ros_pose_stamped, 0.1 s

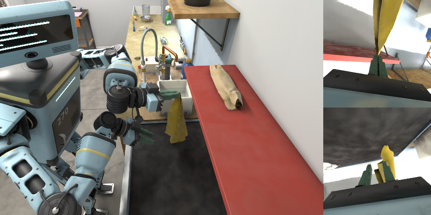R 500 -98 111, 79 18 -58, -22 97 0, 30. L 591 -61 328, 86 47 -21, -48 88 1, 2. Base. Camera 590 -599 746, -6 74 -67, 100 9 0
right_pose: {position: {x: 0.5001, y: -0.0981, z: 0.1113}, orientation: {x: -0.099, y: 0.884, z: 0.052, w: 0.454}}
right_gripper: {position: 0.0304}
left_pose: {position: {x: 0.5907, y: -0.0610, z: 0.3283}, orientation: {x: -0.190, y: 0.753, z: 0.158, w: 0.609}}
left_gripper: {position: 0.0017}
base: {forward: 0.0000, left: 0.0000, turn_left: 0.000}

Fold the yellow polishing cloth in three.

right_pose: {position: {x: 0.5018, y: -0.0941, z: 0.1113}, orientation: {x: -0.092, y: 0.885, z: 0.048, w: 0.454}}
right_gripper: {position: 0.0404}
left_pose: {position: {x: 0.5908, y: -0.0613, z: 0.3282}, orientation: {x: -0.190, y: 0.753, z: 0.158, w: 0.609}}
left_gripper: {position: 0.0000}
